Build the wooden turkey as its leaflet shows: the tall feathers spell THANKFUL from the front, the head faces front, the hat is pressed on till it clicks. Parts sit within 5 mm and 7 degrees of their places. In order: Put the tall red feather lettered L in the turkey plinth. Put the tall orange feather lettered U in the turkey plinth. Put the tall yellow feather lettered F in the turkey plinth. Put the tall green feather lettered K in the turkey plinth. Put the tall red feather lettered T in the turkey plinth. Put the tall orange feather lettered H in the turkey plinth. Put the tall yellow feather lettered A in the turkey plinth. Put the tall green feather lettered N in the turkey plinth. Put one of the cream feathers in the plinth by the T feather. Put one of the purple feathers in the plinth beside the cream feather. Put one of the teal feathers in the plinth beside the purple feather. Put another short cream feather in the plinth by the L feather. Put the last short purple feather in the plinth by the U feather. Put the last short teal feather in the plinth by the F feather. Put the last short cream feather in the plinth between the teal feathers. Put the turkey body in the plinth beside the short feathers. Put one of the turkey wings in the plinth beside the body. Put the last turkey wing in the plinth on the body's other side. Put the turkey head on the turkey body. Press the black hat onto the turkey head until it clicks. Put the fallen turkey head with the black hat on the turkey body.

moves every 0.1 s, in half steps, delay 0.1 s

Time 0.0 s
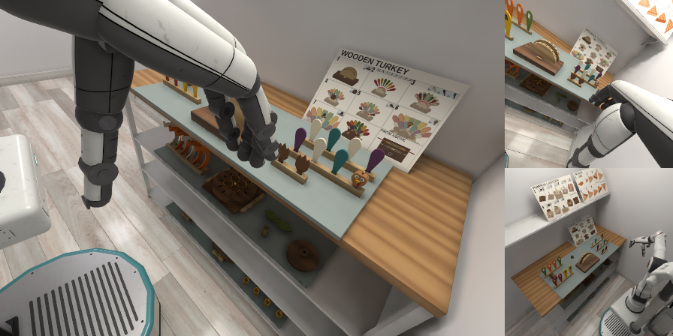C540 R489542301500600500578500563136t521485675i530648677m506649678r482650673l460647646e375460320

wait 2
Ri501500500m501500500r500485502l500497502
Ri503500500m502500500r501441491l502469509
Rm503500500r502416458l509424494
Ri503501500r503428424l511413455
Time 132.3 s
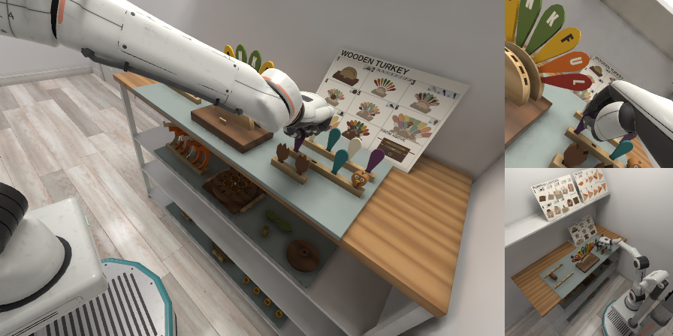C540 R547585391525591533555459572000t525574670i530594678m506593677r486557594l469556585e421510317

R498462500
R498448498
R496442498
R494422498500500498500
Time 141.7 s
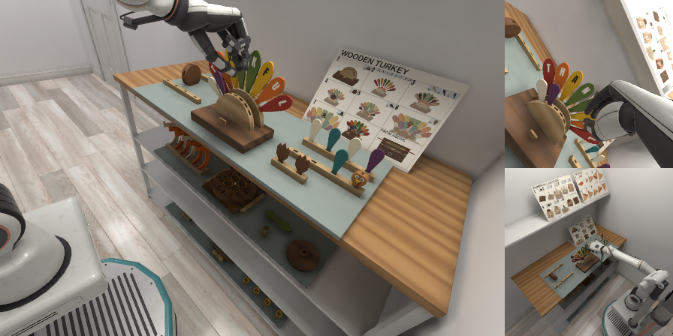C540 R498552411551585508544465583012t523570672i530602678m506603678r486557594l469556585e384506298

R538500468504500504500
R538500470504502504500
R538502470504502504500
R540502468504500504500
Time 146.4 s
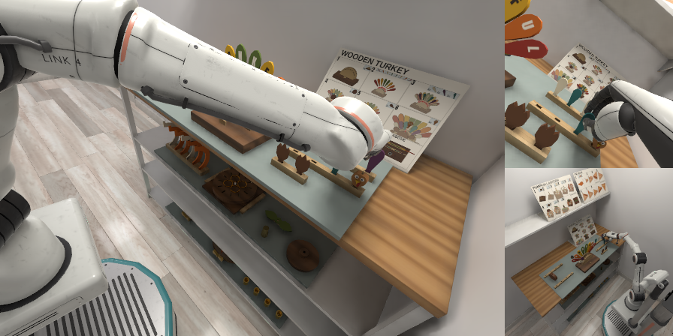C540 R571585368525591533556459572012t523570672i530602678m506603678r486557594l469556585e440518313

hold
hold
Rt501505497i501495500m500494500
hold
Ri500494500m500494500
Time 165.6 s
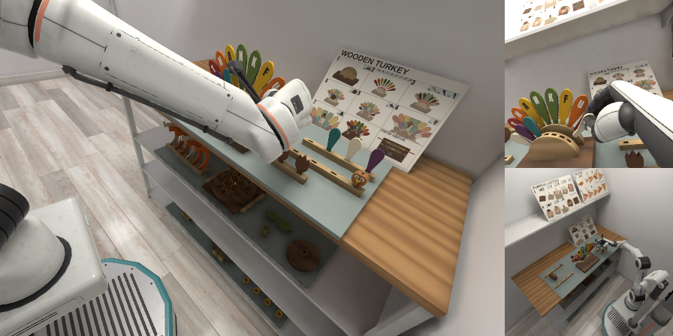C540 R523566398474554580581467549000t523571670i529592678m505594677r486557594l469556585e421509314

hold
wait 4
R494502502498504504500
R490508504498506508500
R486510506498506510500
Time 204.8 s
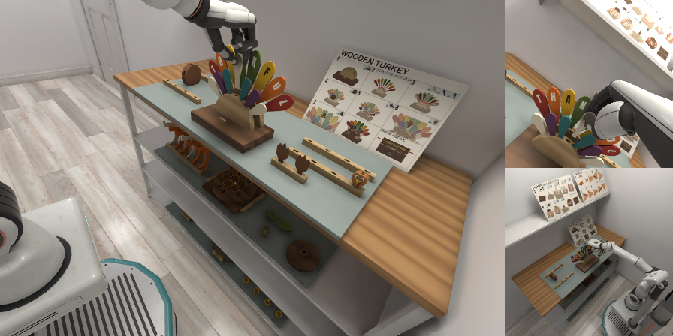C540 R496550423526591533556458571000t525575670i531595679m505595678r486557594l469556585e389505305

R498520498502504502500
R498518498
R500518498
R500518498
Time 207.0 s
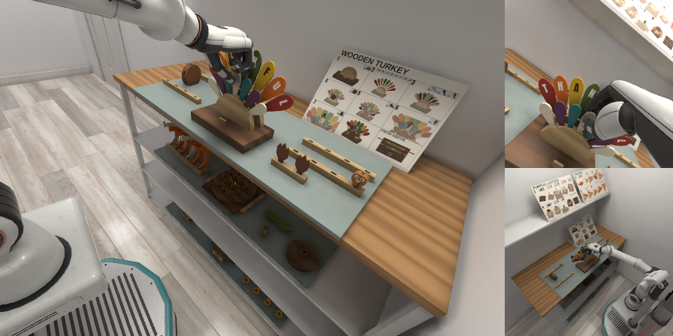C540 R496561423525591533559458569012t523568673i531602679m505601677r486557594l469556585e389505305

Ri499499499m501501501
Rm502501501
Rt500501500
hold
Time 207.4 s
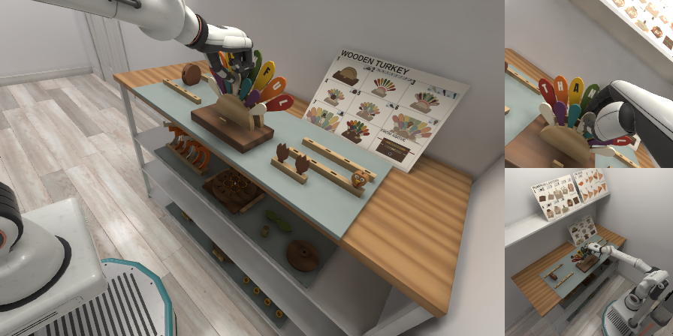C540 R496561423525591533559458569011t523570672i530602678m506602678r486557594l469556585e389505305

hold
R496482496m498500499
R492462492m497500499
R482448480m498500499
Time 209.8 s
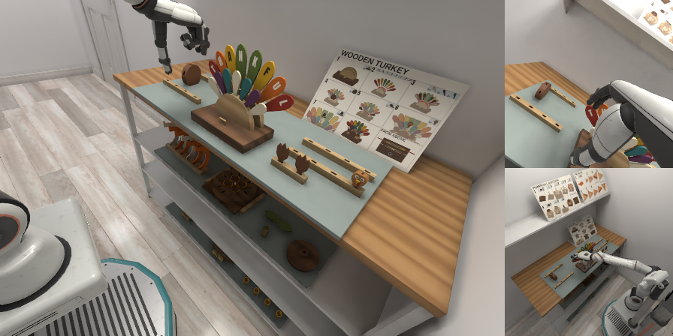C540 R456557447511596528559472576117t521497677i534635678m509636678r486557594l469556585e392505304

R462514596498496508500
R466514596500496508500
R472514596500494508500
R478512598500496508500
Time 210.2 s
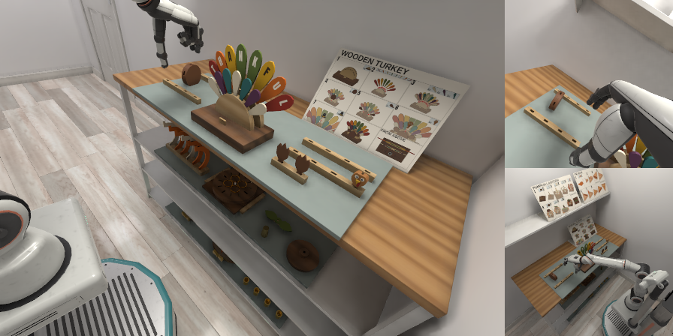C540 R446561471504597524558478579117t521497677i534635678m509636678r486557594l469556585e399507326

R486512602500496508500
R492512602500496508500
R500510596502496506500
R504508588502496504500
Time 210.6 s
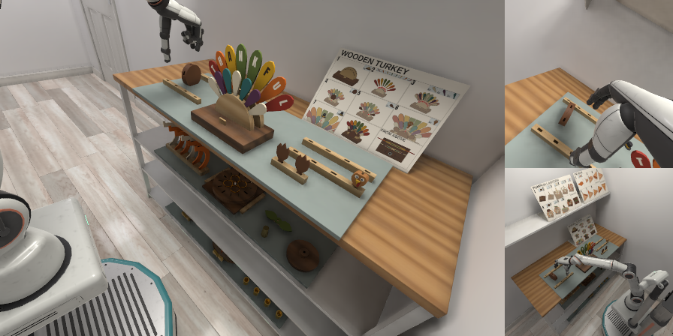C540 R444564490498598522557483581117t521497677i534635678m509636678r486557594l469556585e403512343

R508508580502498504500
R508512574502498504500
R508518564
R508524554504498502500
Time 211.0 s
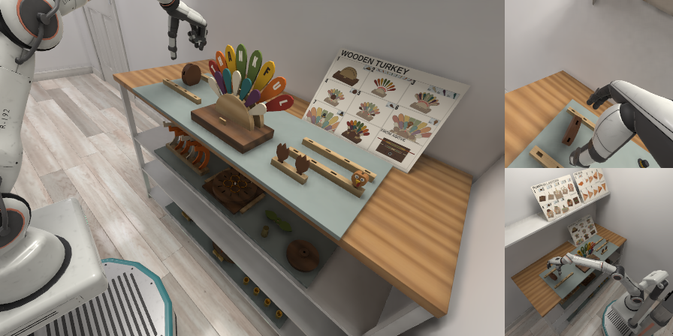C540 R445568509495598521556486582117t521497677i534635678m509636678r486557594l469556585e409528367

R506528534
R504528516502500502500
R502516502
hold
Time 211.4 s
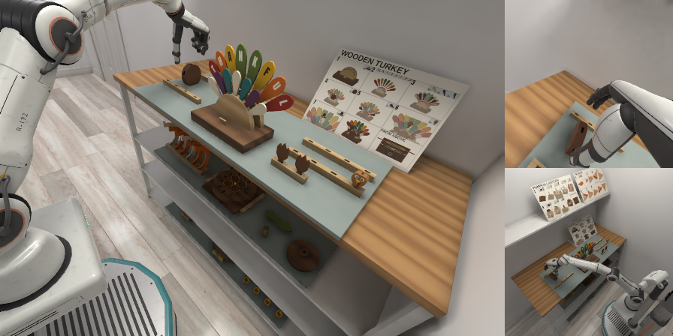C540 R445574515493598521555487582117t521497677i534635678m509636678r486557594l469556585e410532372

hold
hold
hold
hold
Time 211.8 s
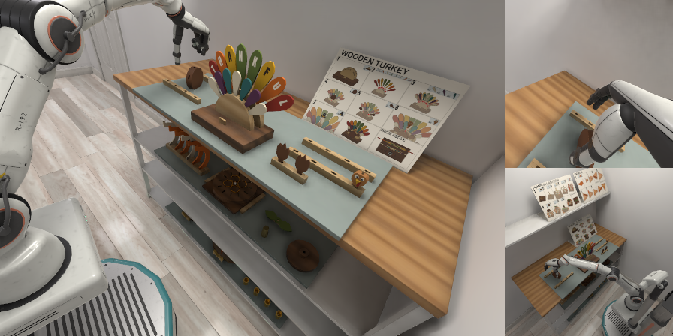C540 R445574515493597521555486582117t521497677i534635678m509636678r486557594l469556585e410532371

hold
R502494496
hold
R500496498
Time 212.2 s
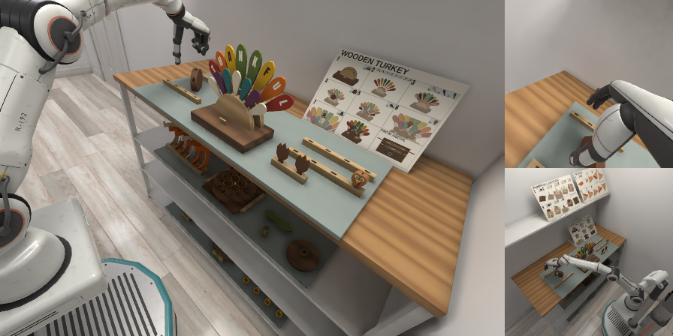C540 R445574514493597521555486582117t521497677i534635678m509636678r486557594l469556585e410532371

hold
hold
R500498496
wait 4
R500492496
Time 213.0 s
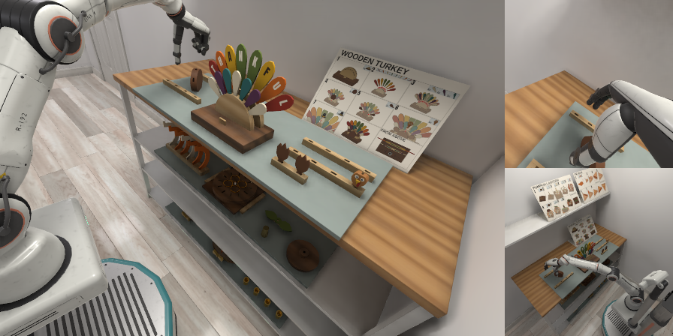C540 R445574515493597521555486582117t521497677i534635678m509636678r486557594l469556585e410532371

R500480496e500486500
R500466498e500468500
R500460498e500462500
R498470498e500470502
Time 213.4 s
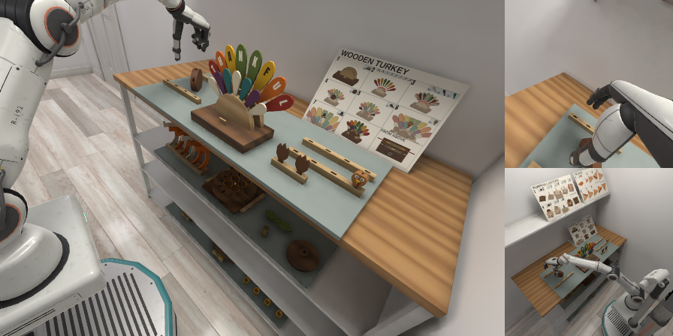C540 R445569515493597522555486582117t521497677i534635678m509636678r486557594l469556585e410529371

R498486496
hold
hold
hold
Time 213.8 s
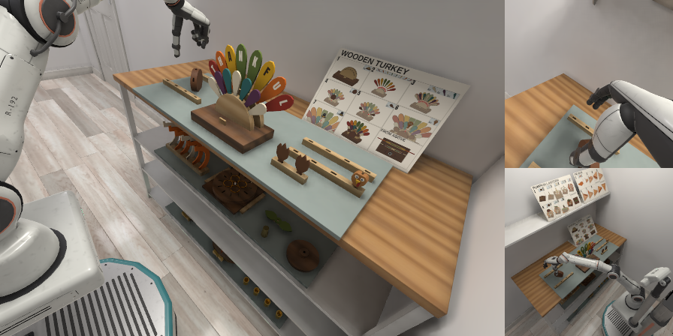C540 R445567514493597521555486582117t521497677i534635678m509636678r486557594l469556585e410524371

hold
R500496498 B500501500
B501509500
B503523499
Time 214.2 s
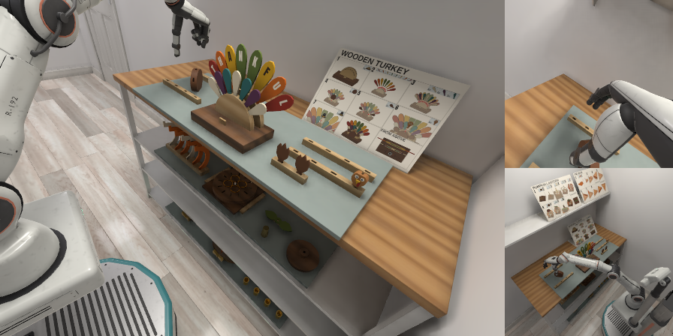C540 R445566515493597522555486582117t521497677i534635678m509636678r486557594l469556585e409525372

B505538499
B505545499
B505544499
B504534499
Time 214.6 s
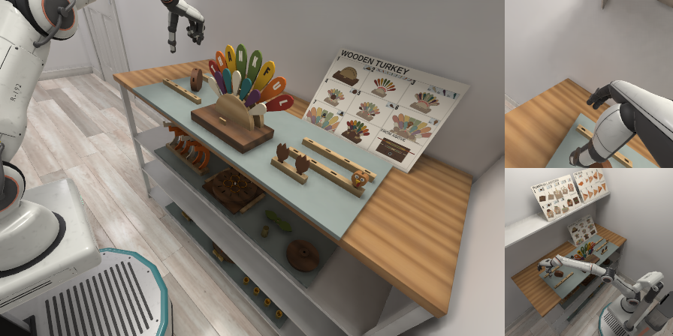C540 R437567529493597521556486582117t521497677i534635678m509636678r486557594l469556585e403525383

B502518499
hold
hold
hold
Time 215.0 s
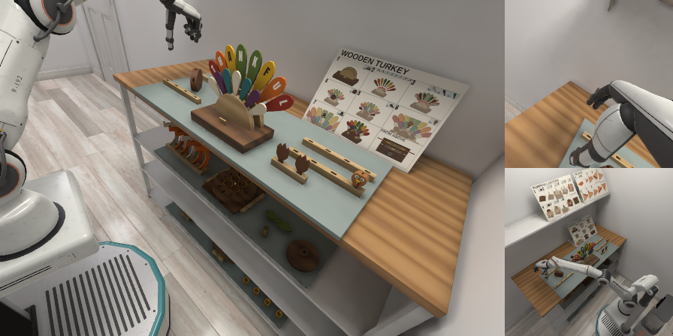C540 R434566534493597521556486582117t521497677i534635678m509636678r486557594l469556585e398525391

hold
hold
hold
R504498490498496500500
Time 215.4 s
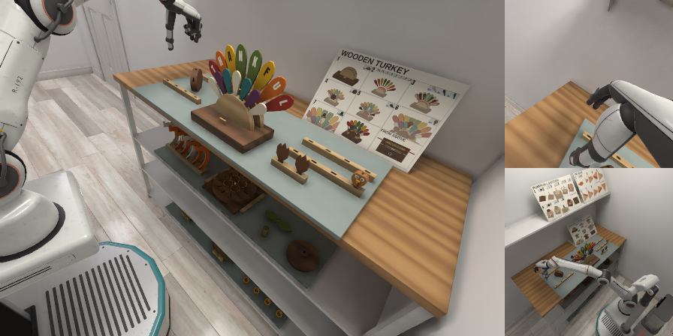C540 R434566534493597521556486582117t521497677i534635678m509636678r486557594l469556585e398525391

R510498480496492502500
R518498472494488502500
R522496466494484502500
R526500460492482504500
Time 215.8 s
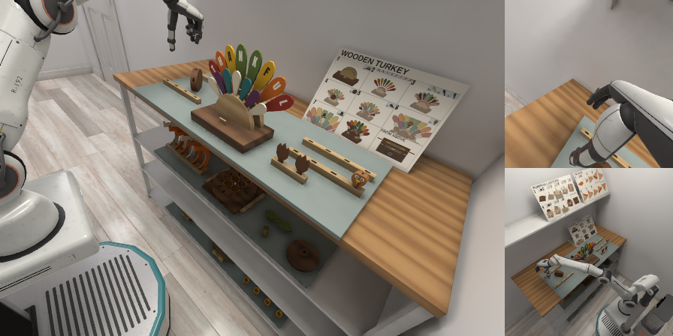C540 R436567530491598517550489586117t521497677i534635678m509636678r486557594l469556585e399524390

R528500456490482506500
R530500454488480506500
R530498454488478504500
R530498452488478504500
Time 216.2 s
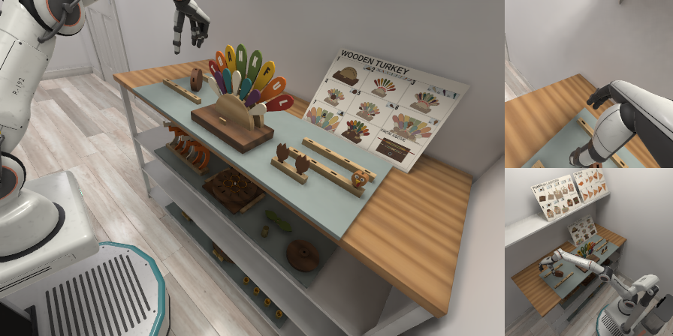C540 R442567520486599509537497593117t521497677i534635678m509636678r486557594l469556585e404523387

R530502450488478506500
R532506448486476506500
R532508450486476506500
R530518452488478506500
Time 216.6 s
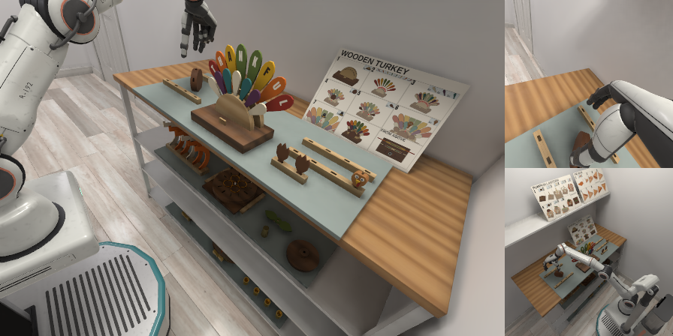C540 R449568508483598496518507598117t521497677i534636678m509636678r486557594l469556585e413528388

R526526456490480504500
R516530472492488504500
R506528486494494502500
R500518494
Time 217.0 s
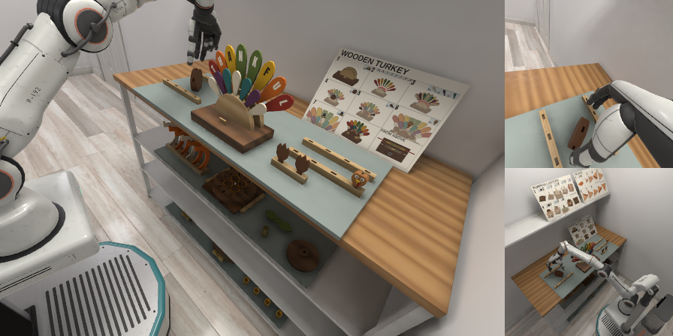C540 R453574502481598489508512599117t521497677i534636678m509636678r486557594l469556585e416530388

hold
R500496496
hold
hold
hold
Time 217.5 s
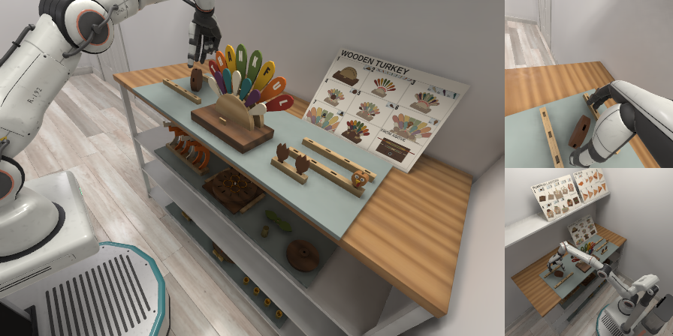C540 R453575502481597488507513599117t521497677i534636678m509636678r486557594l469556585e417531389

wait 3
R500510496502500500500
R502522496
R504536496502500498500
R502544496
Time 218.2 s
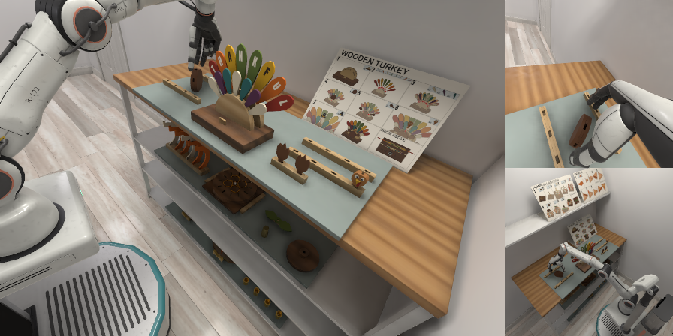C540 R454579502481598489507513599117t521497677i534636678m509636678r486557594l469556585e416529388

R500548496
R498550498
R498542498
R500532496
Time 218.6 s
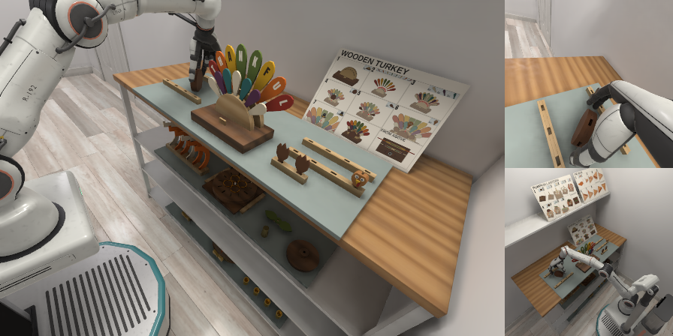C540 R454590502482598489507513599117t521497677i534636678m509636678r486557594l469556585e415527386

R500516496
hold
hold
hold
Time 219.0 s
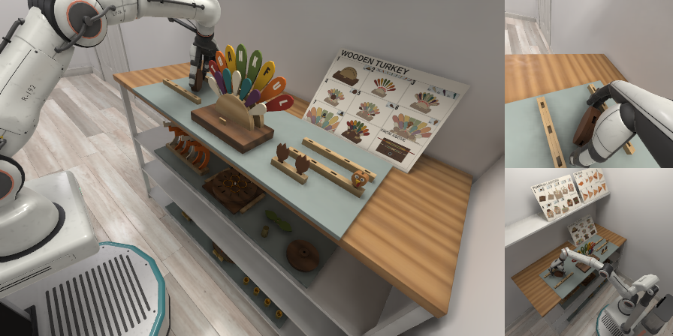C540 R454593502482598489507512599117t521497677i534636678m509636678r486557594l469556585e415527386

Rt502510500i496494500m497490500
Rt502513500i496490501m497489500
Rt502513500i497490501m497489500
Rt501509500i499492500m499491500
Rt501508500
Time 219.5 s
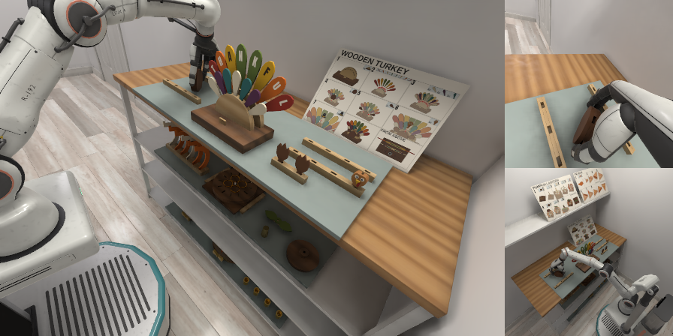C540 R454593502482598489507512599094t523509677i530626679m506624678r486557594l469556585e415527386

Rt502511500i500496500m500492500
Rt502512500i500494500m500490499
Rt501513500i500492500m501489499
Rt499514500i501492500
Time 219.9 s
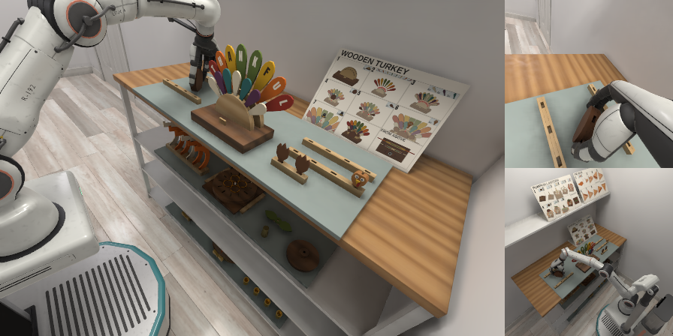C540 R454593502482598489507512599091t525510677i530623679m505622678r486557594l469556585e415527386

Rt498516500i501491500m501489498
Rt498517500i500490500
hold
R500494496
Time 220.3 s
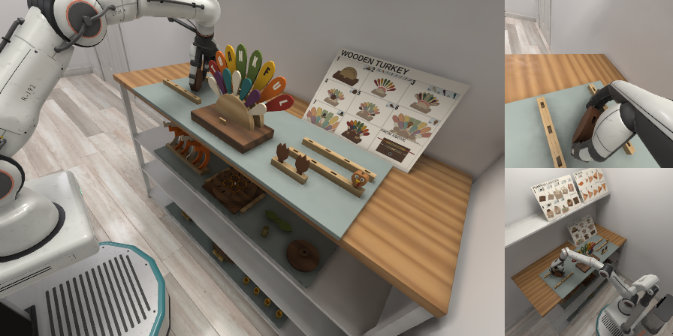C540 R454593502482598489507512599090t524509677i531622679m506621678r486557594l469556585e415527386

R500478494
R500458490500502500500
R498440472500510500500
R496430452500520500500
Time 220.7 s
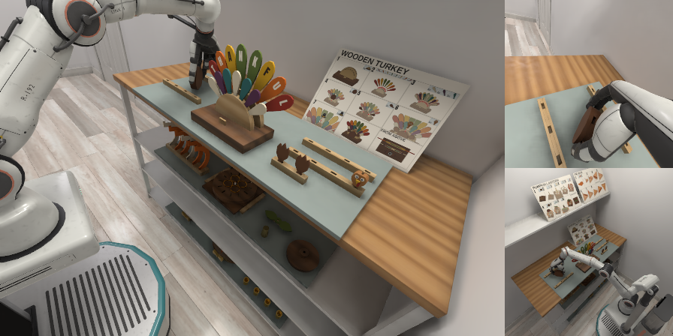C540 R454589501482598489508512599090t524509677i530621679m506620678r486557594l469556585e415526385

R494424432500528500500
R492426422500532500500
R492428414500536500500
R492434412498536500500
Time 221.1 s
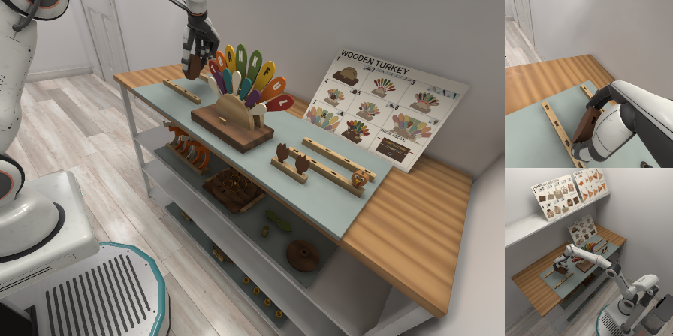C540 R452572486480598495531511595090t524509677i530621679m506620678r486557594l469556585e404509365

R494440416498536502500
R498448422498536502500
R504454426496538500500
R508462428496538500500
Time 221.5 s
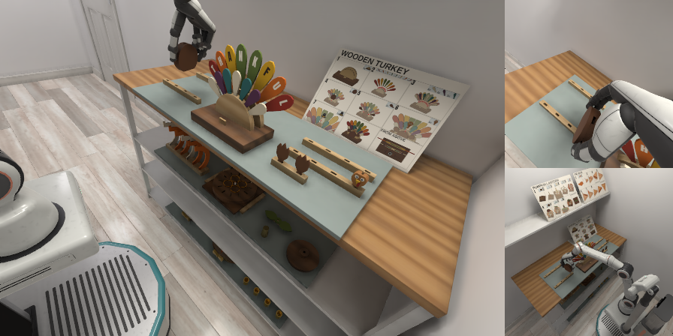C540 R451562471478597501553511584090t524509677i530621679m506620678r486557594l469556585e396502352

R512470434496536500500
R516478438496536500500
R520484444496536500500
R522488446498536500500
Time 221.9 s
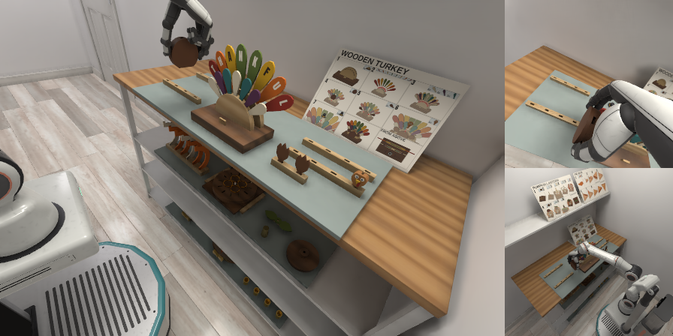C540 R454555456478597507577512563090t523509677i530621679m506620678r486557594l469556585e388499339

R522490448498538500500
R522490448496538500500
R522490448496536500500
R522490448498536500500
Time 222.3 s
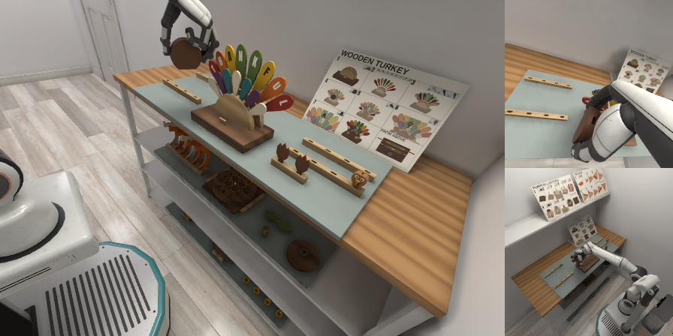C540 R458553446480597513590513541090t523509677i530621679m506620678r486557594l469556585e385498334

R522492448498536500500
R522492450496538500500
R524494452496538500500
R526496452498538500500
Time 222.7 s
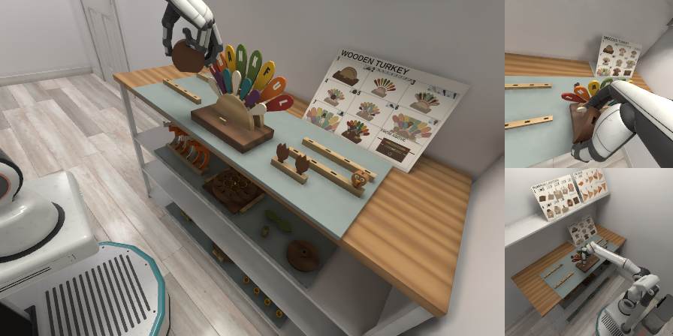C540 R463552435484597518598514514090t523509677i530621679m506620678r486557594l469556585e382498330

R528504456498536500500
R532512462496536500500
R538520466496538500500
R542528472498538500500
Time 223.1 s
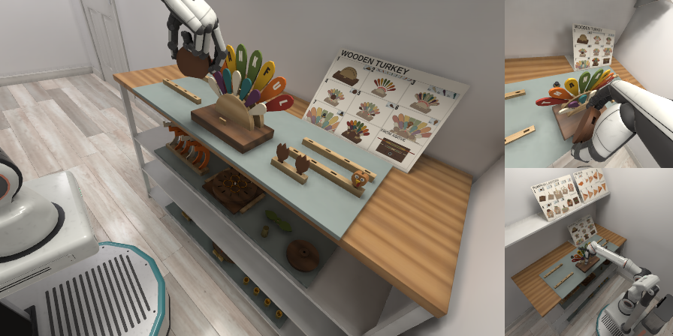C540 R469552426489597521598514486090t523509677i530621679m506620678r486557594l469556585e382498329

R546536476498538502500
R548542480498538502500
R550550484498536500500
R550554486498536500500
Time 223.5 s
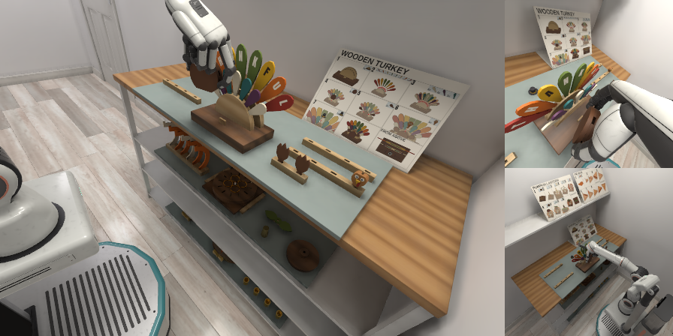C540 R479560421494597523590515459090t523509677i530621679m506620678r486557594l469556585e386498334

R546558488498534500500
R540558490498528498500
R524552492498518498500
R510540494
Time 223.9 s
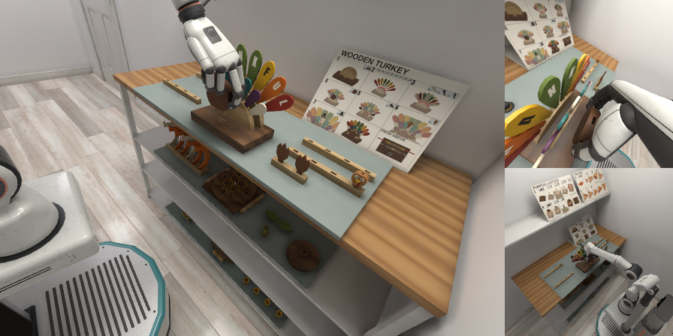C540 R490573418500597523577515438090t523509677i530621679m506620678r486557594l469556585e393499342

R502520498500502500500
R500504498
hold
hold
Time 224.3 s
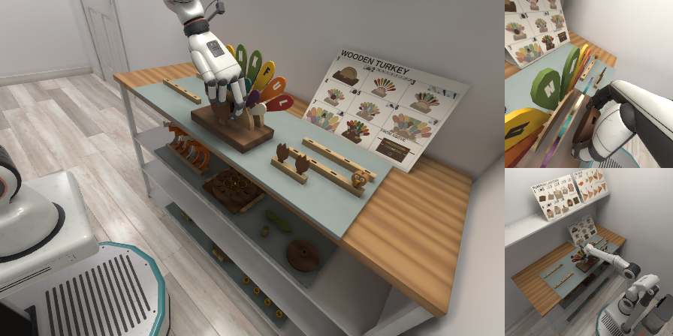C540 R491578418501597523574515435090t523509677i530621679m506620678r486557594l469556585e395500344

hold
hold
R498500498
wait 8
R500498496
R500502494498498502500
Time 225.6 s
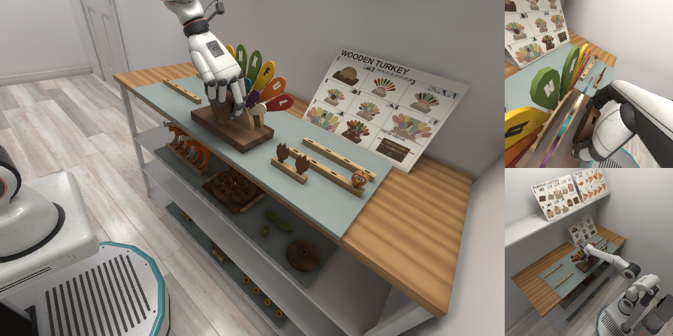C540 R491579418501597523574515435090t523509677i530621679m506620678r486557594l469556585e394500344

R498510494
R498518496
R500524498
R500526498
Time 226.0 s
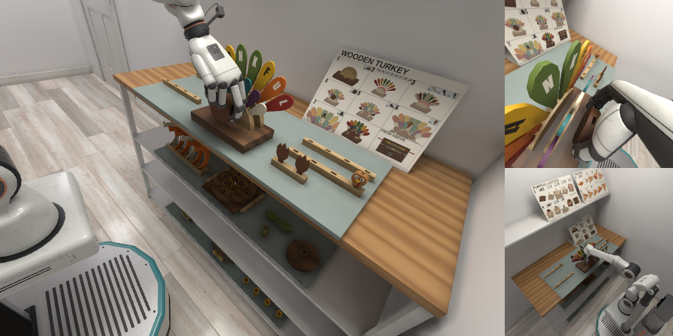C540 R491581417500598522575515435090t524509677i530621679m506620678r486557594l469556585e395500344

R500524498
hold
hold
Rt498502499i499503499m500500501
